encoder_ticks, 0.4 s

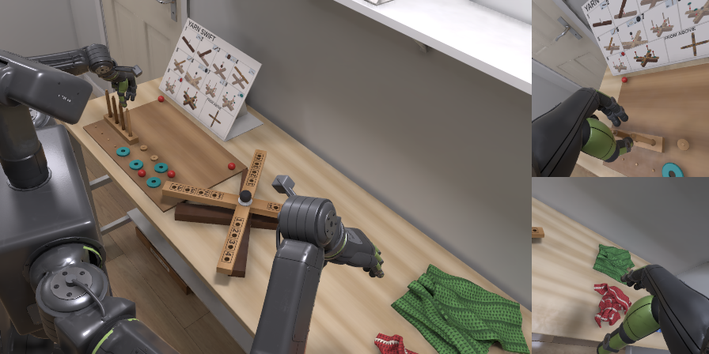R joints 86 66 -50 112 -104 97 -140, 458 -314 366, 0 0 -100, 100 0 0, 96, tips 15 -12 123, 21 106 124, 4 106 125, -13 107 122, -28 104 102. L joints 104 112 -104 110 55 -68 55, 311 623 172, -1 0 -100, -62 -78 0, 25, tips 15 -27 125, 24 -67 126, 6 -66 126, -10 -40 66, -21 -39 60. Torso joints 435. Base. Camera 74 -659 1023, 39 63 -67, 89 -45 9
3021,2798,1481,3328,864,3153,456,96,15,-12,123,21,106,124,4,106,125,-13,107,122,-28,104,102,3235,3323,864,3297,2673,1270,2675,25,15,-27,125,24,-67,126,6,-66,126,-10,-40,66,-21,-39,60,435,0,0,2048

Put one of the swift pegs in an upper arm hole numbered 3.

3021,2797,1481,3328,864,3153,456,96,15,-12,123,21,106,124,4,106,125,-13,107,122,-28,104,102,3220,3332,830,3304,2649,1310,2702,25,15,-26,125,23,-67,126,6,-67,126,-10,-40,66,-21,-39,60,435,0,0,2048
